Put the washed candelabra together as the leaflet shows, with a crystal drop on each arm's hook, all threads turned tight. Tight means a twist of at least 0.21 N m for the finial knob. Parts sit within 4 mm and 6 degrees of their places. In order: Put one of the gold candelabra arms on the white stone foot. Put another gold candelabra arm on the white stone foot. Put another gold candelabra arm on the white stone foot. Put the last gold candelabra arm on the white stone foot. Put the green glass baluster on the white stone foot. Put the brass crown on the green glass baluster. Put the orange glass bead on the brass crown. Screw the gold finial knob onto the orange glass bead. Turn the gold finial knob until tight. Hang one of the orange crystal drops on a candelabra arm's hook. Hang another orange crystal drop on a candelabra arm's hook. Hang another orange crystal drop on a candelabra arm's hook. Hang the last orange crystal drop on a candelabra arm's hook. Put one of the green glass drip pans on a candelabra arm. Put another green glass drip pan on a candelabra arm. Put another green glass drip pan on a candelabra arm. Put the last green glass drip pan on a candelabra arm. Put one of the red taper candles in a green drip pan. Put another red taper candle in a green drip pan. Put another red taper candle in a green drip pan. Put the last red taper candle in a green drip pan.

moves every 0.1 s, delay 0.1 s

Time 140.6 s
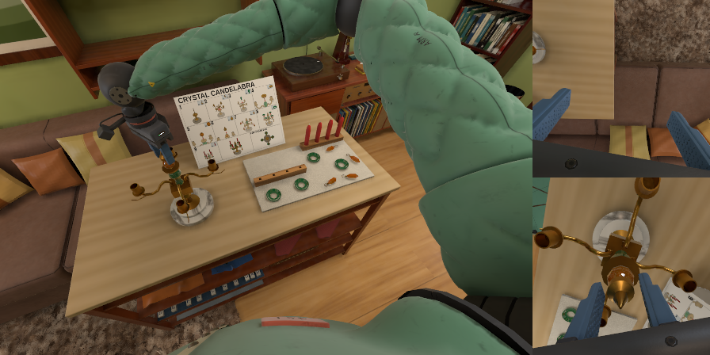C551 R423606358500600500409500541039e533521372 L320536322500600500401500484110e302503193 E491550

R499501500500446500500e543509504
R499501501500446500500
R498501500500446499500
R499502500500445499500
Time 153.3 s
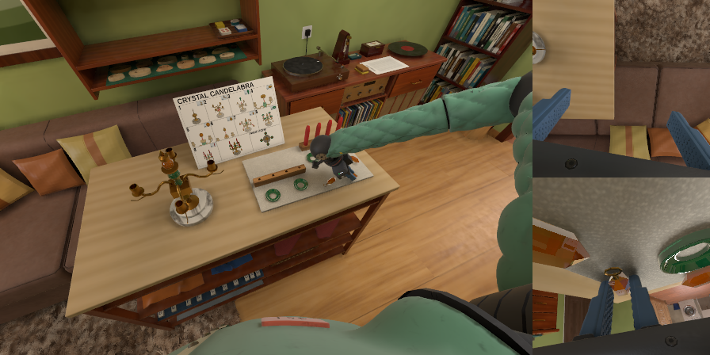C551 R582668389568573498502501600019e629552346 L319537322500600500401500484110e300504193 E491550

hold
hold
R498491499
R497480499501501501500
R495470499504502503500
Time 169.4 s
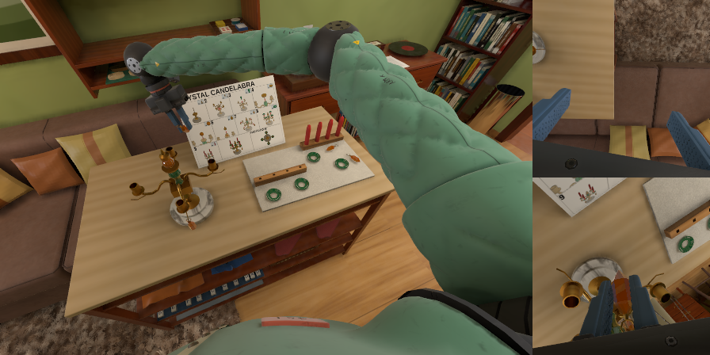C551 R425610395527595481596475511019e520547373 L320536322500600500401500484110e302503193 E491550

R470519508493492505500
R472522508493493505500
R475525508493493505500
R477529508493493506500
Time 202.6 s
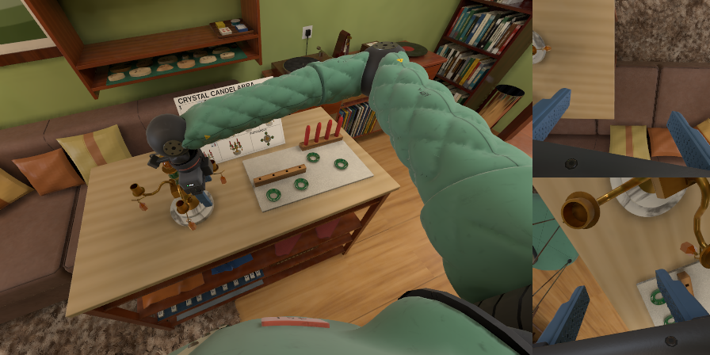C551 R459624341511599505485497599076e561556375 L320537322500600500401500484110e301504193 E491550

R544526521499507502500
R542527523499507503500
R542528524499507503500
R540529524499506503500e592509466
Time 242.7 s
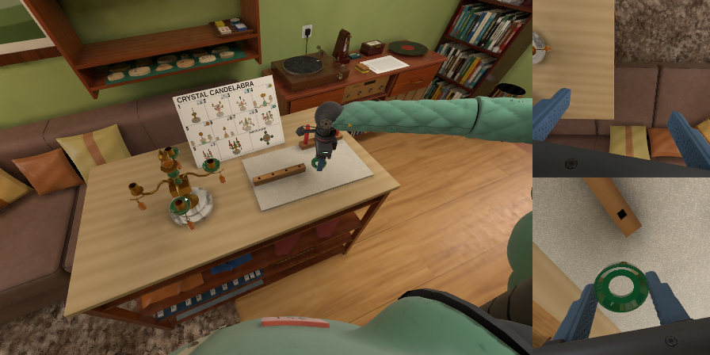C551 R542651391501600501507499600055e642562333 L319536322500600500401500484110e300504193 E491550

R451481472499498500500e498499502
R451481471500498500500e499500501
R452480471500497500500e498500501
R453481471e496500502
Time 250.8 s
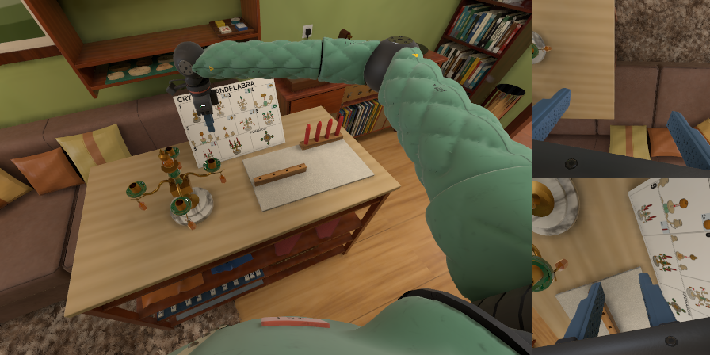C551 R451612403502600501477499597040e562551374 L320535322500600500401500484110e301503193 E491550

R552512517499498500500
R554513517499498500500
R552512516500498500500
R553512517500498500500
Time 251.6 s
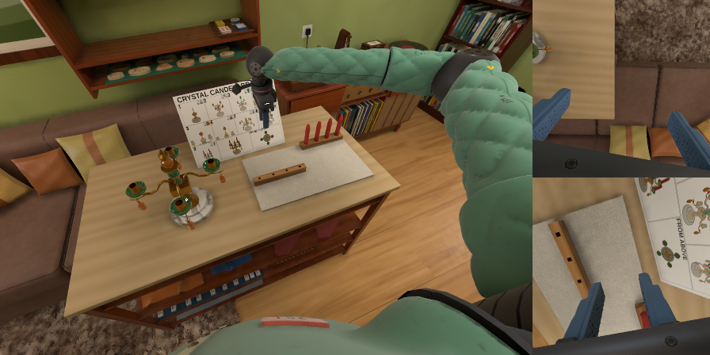C551 R499623419501600500471500596040e604555362 L319535322500600500401500484110e301504193 E491550

R552513519500498500500
R551513519499498500500
R550513520
R546513519500499500500e539508474
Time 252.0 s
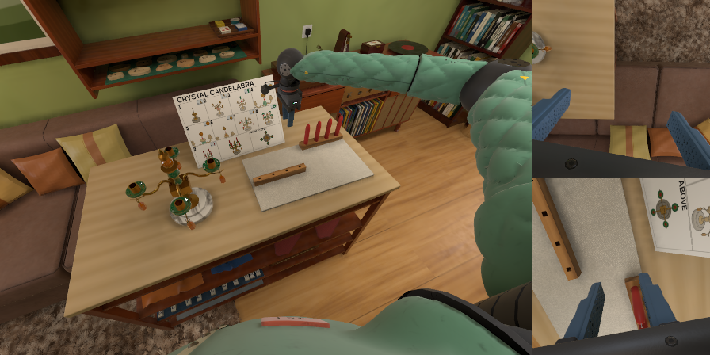C551 R521628427500600500469500595040e616557355 L319535322500600500401500484110e300504193 E491550

R542514518500499500500e535507476
R530512513500499500500
R519511509
R509506505
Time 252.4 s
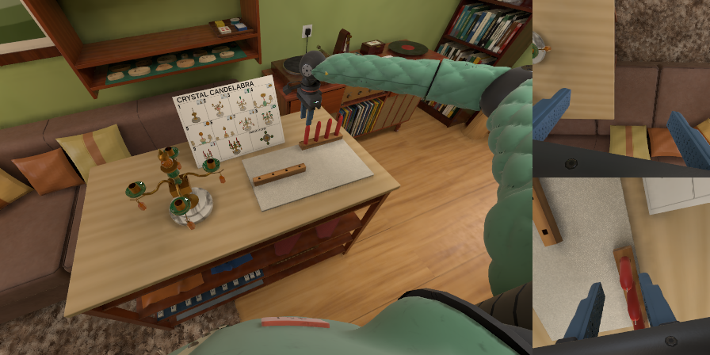C551 R536632433500600499467500595040e622557351 L319535322500600500401500484110e300504193 E491550

hold
hold
hold
hold
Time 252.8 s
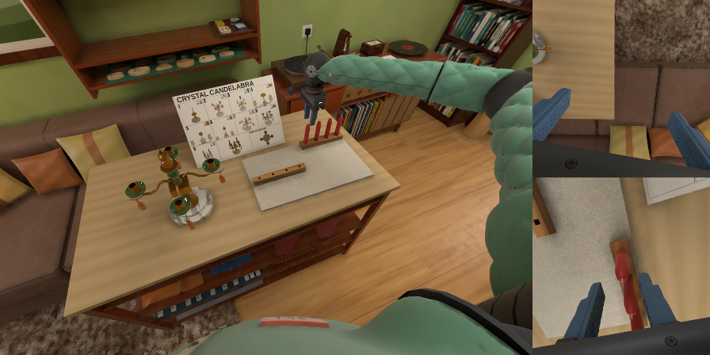C551 R539634435500600500467500595040e623557350 L319535322500600500401500484110e300504193 E491550

hold
R497500498
hold
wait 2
R498509500
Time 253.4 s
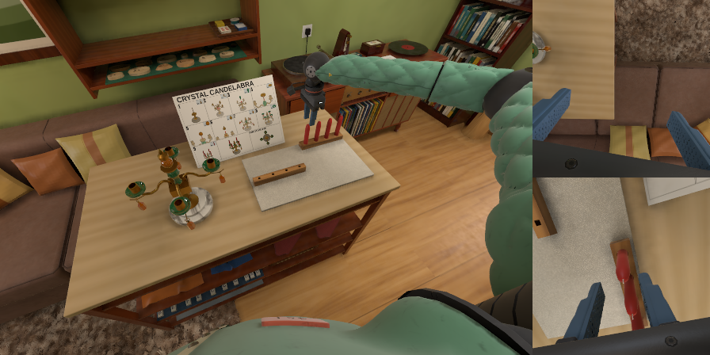C551 R539634435500600500467500595040e623557350 L319535322500600500401500484110e300504193 E491550

R497518501
R498526500
R498528500
R499529499
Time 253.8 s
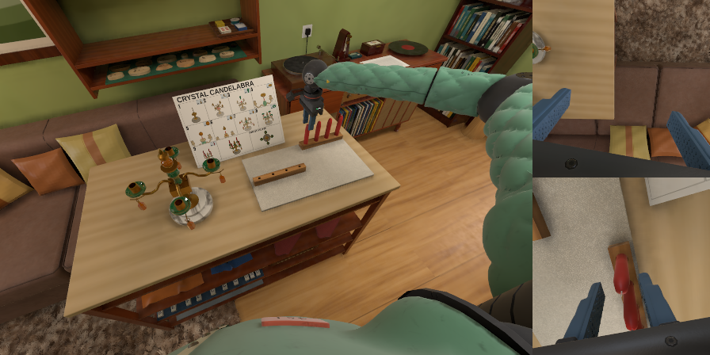C551 R539641435500600500467500595040e622560351 L319535322500600500401500484110e300504193 E491550

R498527499
R498521499500499500500
R498515498
R498507499
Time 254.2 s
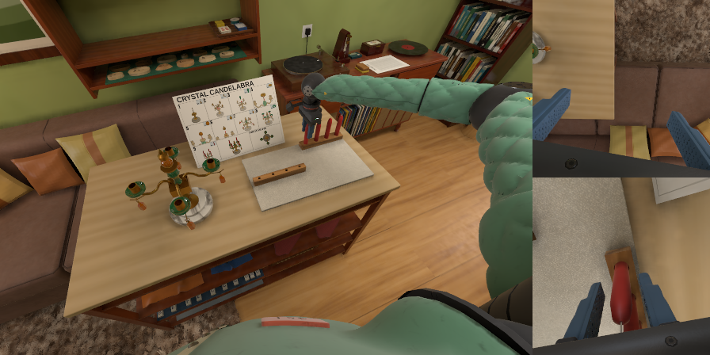C551 R539652435500600500467500594040e621566351 L319535322500600500401500484110e300504193 E491550

hold
R498500499
R498500499500500500460
hold
hold
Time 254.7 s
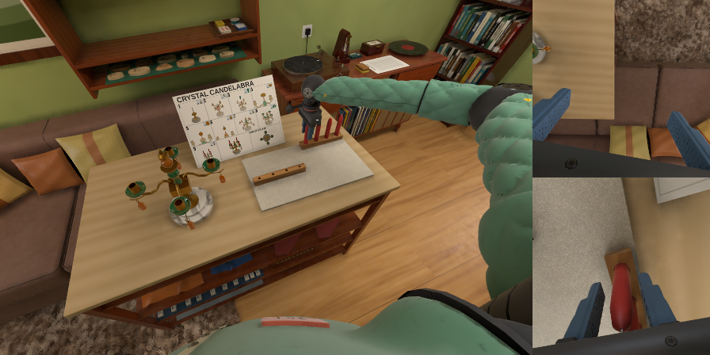C551 R539652435500600500467500594040e621566351 L319535322500600500401500484110e300504193 E491550

hold
hold
hold
R498491499
R498481499e515495490
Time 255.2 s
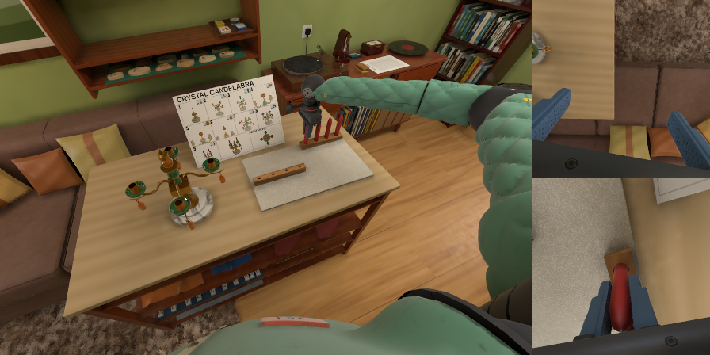C551 R539652435500600500467500594018e620566351 L319535322500600500401500484110e300504193 E491550

R498475499
R497475498
R490477495499500500500
R481479493
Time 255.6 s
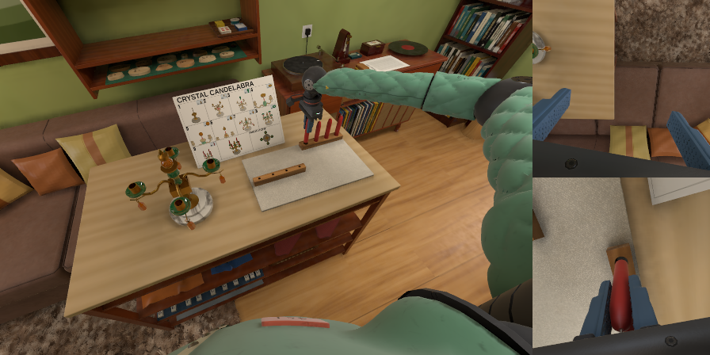C551 R538644435500600500467500594018e622562351 L319536322500600500401500484110e300504193 E491550

R468480488
R458479484
R452479481499499499500
R451480481e497497502
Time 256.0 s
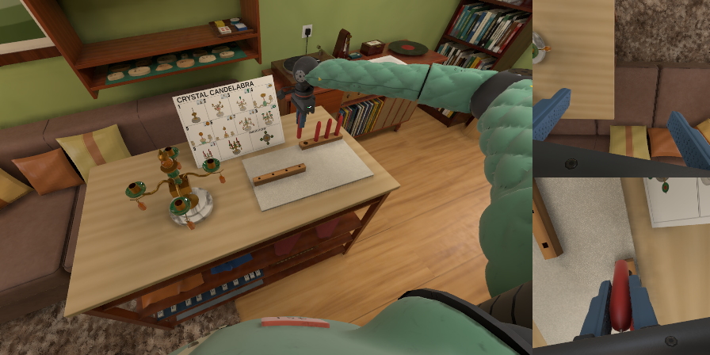C551 R527634431500600500467500594018e617559354 L319536322500600500401500484110e300504193 E491550

R450481480499499500500e497497502
R450482481e495498503
R450482480499499500500
R450482481
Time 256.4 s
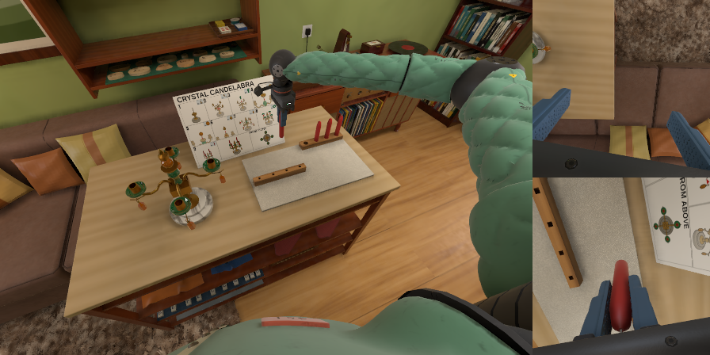C551 R507626423500600499466501594018e606556361 L319536322500600500401500484110e301504193 E491550

R450484480
R450484481500499500500
R449483480
R450483481499499500500
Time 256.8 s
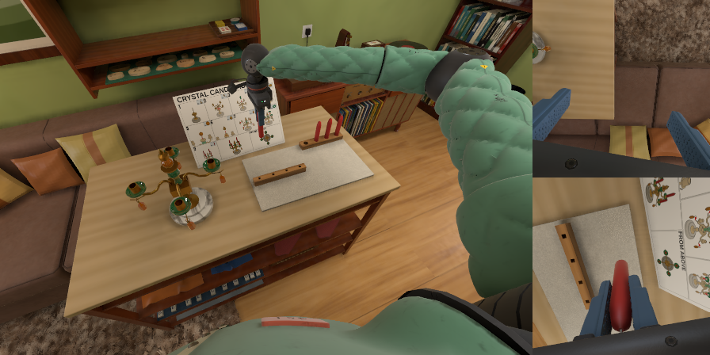C551 R484618414501600498464502593018e589553368 L319536322500600500401500484110e301503193 E491550

R450485481499499500500e494498502
R449485480e494495502
R449485480500499500500
R451486481
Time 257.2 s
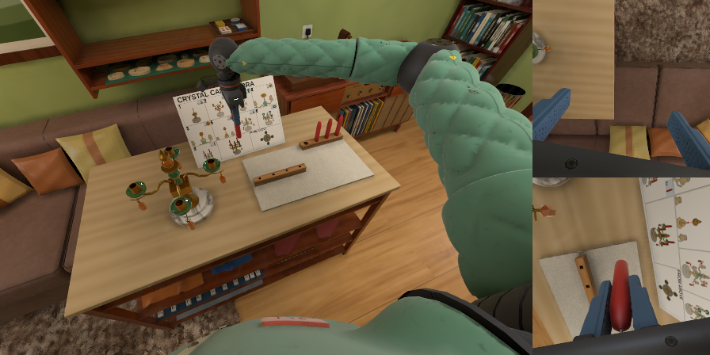C551 R466611407501600498463502593018e576550372 L319535322500600500401500484110e301503193 E491550

R450484481499499500500
R449486480
R450486481
R450487480500499500500
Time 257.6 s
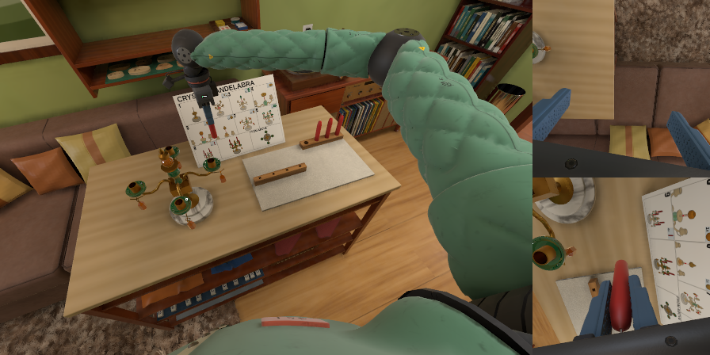C551 R446604399501600497462503593018e558547375 L320535322500600500401500484110e301503193 E491550

R450487481
R449488481
R453490483
R459493485500499500500
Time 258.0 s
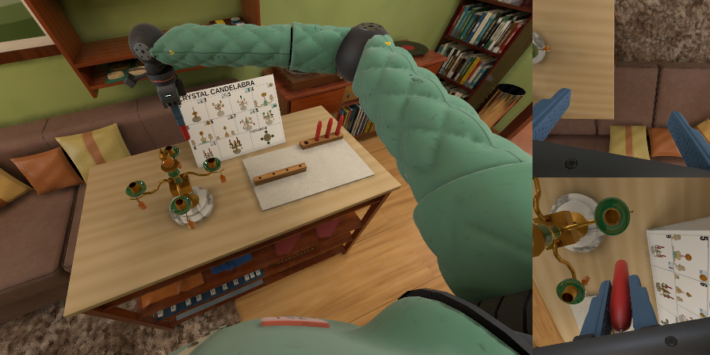C551 R423598390501600497462504592018e534545375 L320535322500600500401500484110e302503193 E491550

R469497488
R479501492
R489503496
hold
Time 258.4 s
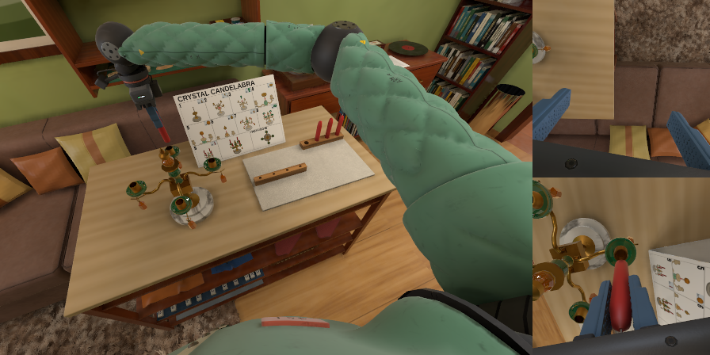C551 R413597386502600497461504592018e527544374 L320535322500600500401500484110e302503193 E491550

hold
hold
hold
hold
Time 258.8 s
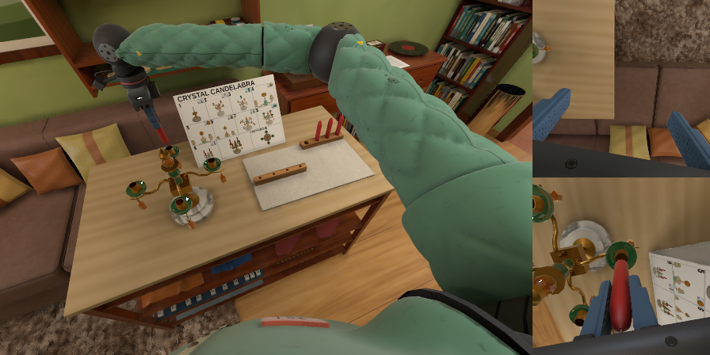C551 R412597385501600497461504592018e525544374 L320535322500600500401500484110e302503193 E491550

hold
R499501501
hold
hold
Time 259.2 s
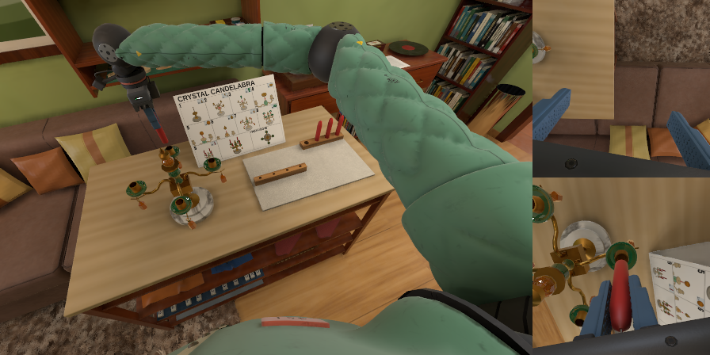C551 R412597386501600497461504592018e526544374 L320535322500600500401500484110e302503193 E491550

hold
hold
R499510500 Le512457514
R499519499499500500500
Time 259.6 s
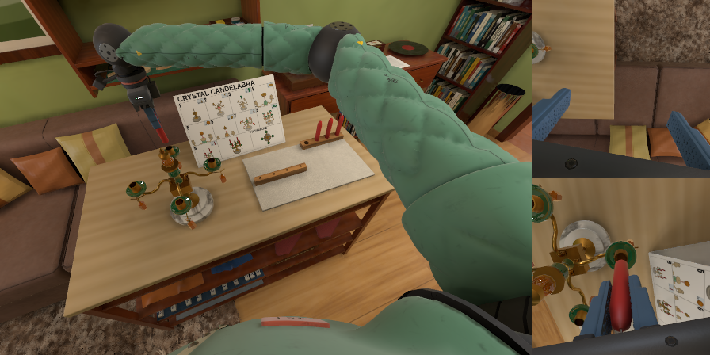C551 R412599386501600497461504592018e526546374 L320536322500600500401500484110e302503193 E491550

R499520499
R499517499
R499511500
R499509500
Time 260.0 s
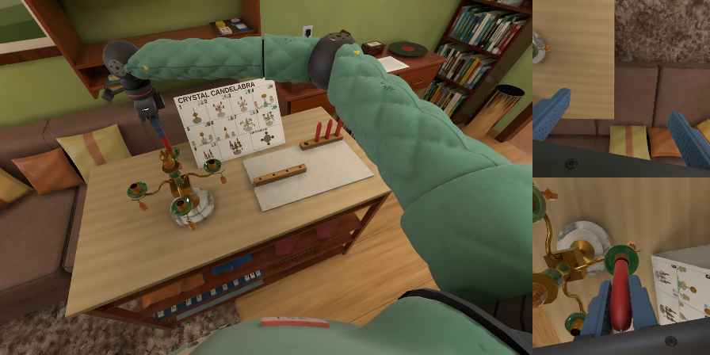C551 R412606385501600496461504592018e526550374 L320536322500600500401500484110e302503193 E491550

hold
R499502500
hold
hold
R499506500
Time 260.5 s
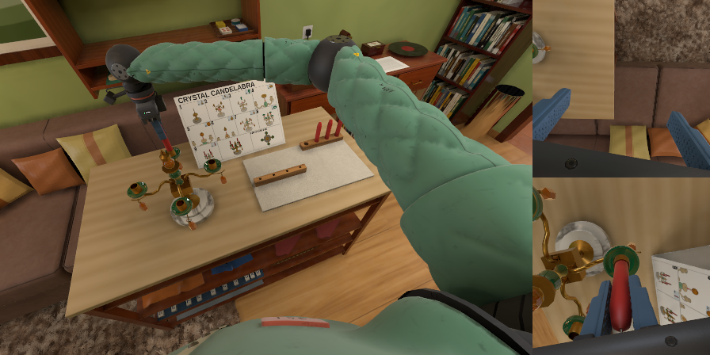C551 R412607385501600496461504592018e526550374 L320536322500600500401500484110e302503193 E491550

R499511499
R499513499
R499512499500500500517
hold
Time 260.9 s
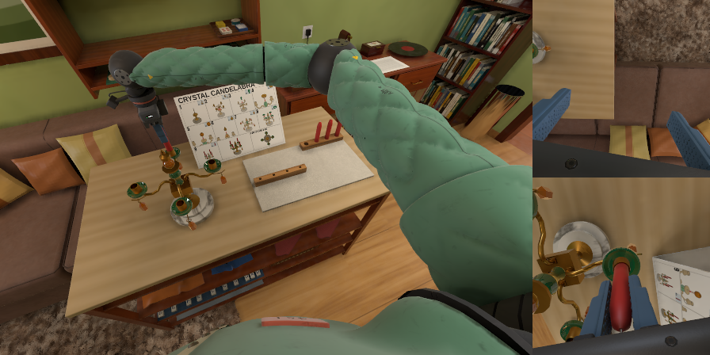C551 R412611385501600496461504592018e526552374 L320536322500600500401500484110e302503193 E491550

hold
R498501500
hold
hold
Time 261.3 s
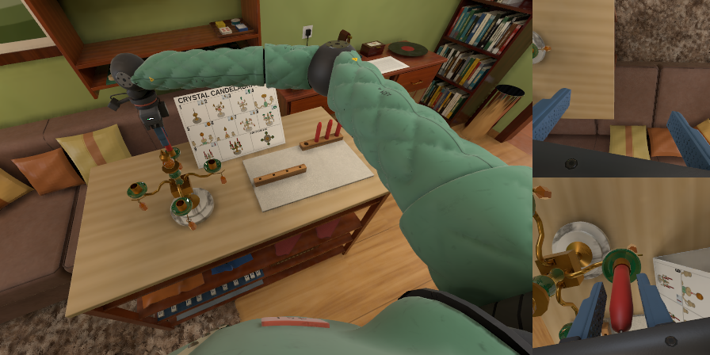C551 R412612385501600496461504592035e527553374 L320536322500600500401500484110e302503193 E491550

hold
R499489501
R499476501
R498467501
R498466501
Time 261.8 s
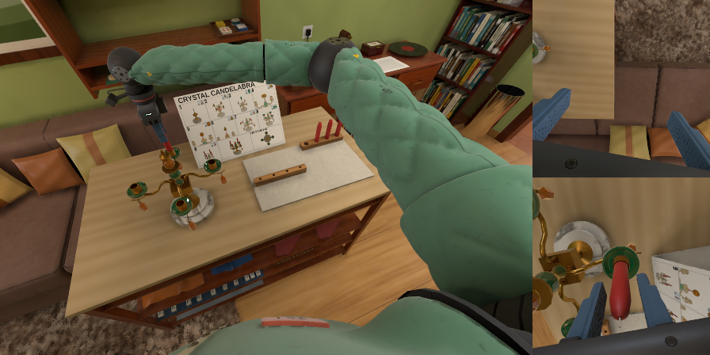C551 R412606385501600496461504592035e526549374 L320536322500600500401500484110e302503193 E491550

R499469502
R502476502
R512486506
R524495511500500500504
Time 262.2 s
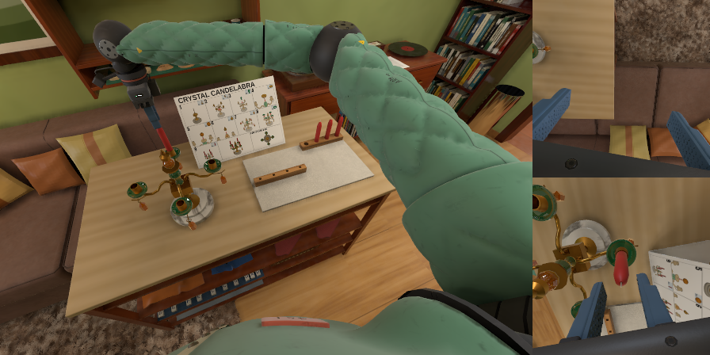C551 R413594386501600496461504592035e527544374 L320536322500600500401500484110e302503193 E491550

R539504516
R547508518500501500500
R552512520
R551513520
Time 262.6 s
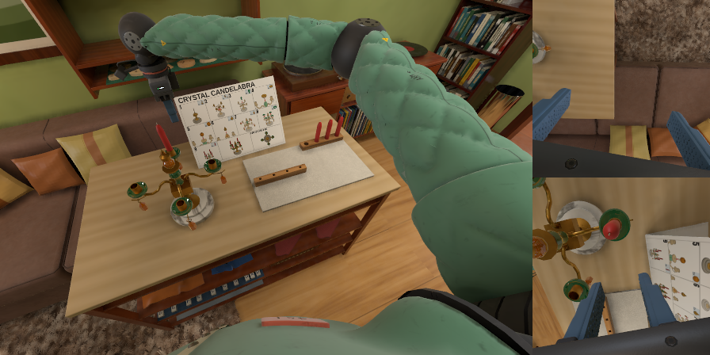C551 R430595393500600496461504592039e547544375 L320536322500600500401500484110e302503193 E491550

R550514519500501499500
R551514520501501499500
R550514519e582508488
R552515520500501500500e580509485
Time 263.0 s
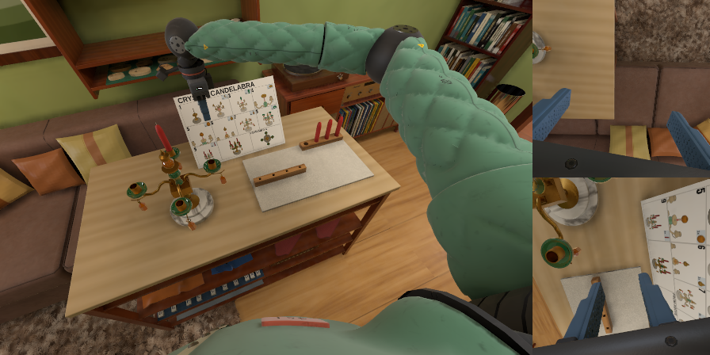C551 R452600401501600497462503593039e566547374 L320536322500600500401500484110e301503193 E491550

R552516521e579510482
R551517519500501500500
R551516520
R550516519
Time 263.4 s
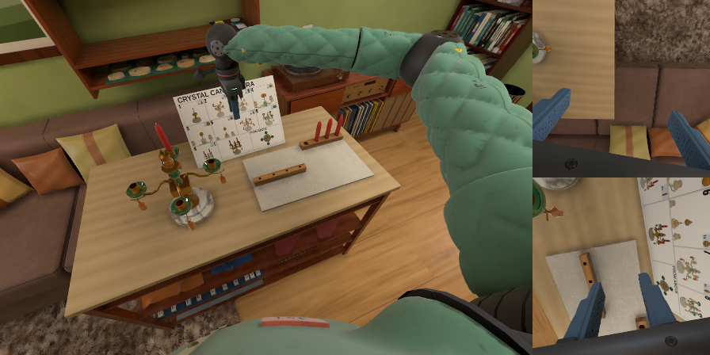C551 R472605409500600497463502593039e581548371 L320536322500600500401500484110e301503193 E491550

R551517520501501499500
R550517519
R550517519500501500500
R552517519e559510471
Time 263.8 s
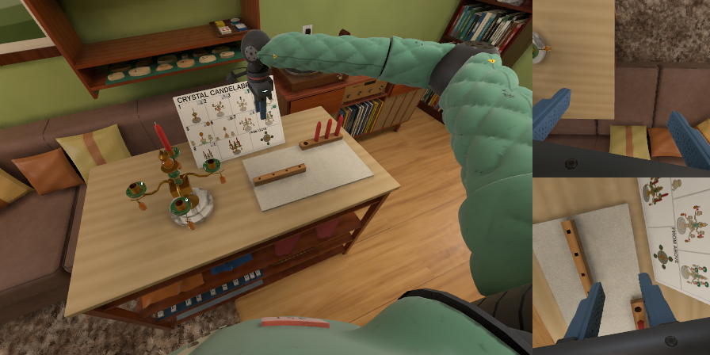C551 R496613418501600498464502593039e601552363 L319536322500600500401500484110e301503193 E491550

R552518520500501500500e558509469
R550517519501501500500
R550519519
R549518519
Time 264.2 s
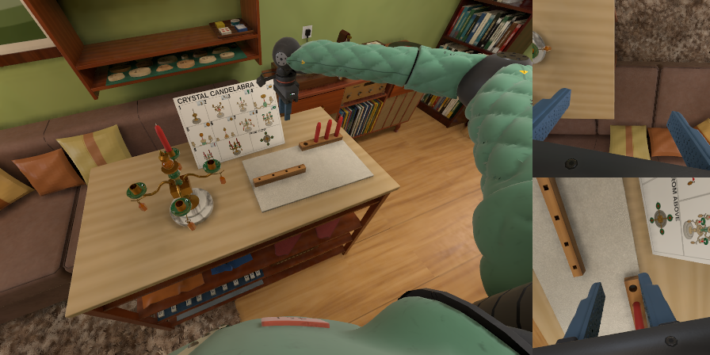C551 R518621427500600499466501594039e614555356 L319537322500600500401500484110e300504193 E491550

R549519519
R549519518501501500500
R546519517e534509475
R541518515
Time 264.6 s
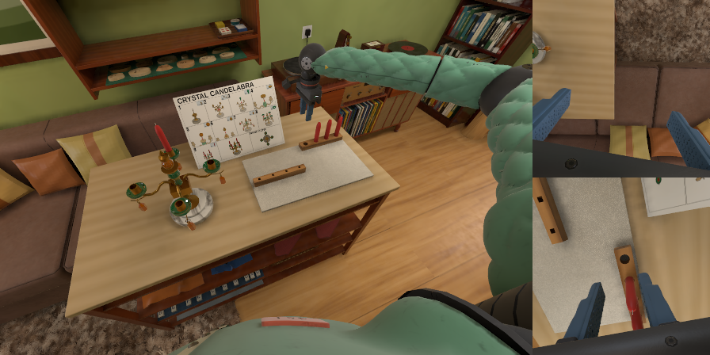C551 R537628434500600499466501594039e622557351 L319537322500600500401500484110e300504193 E491550

R529516511
R519514507 L493499494
R507508503
hold
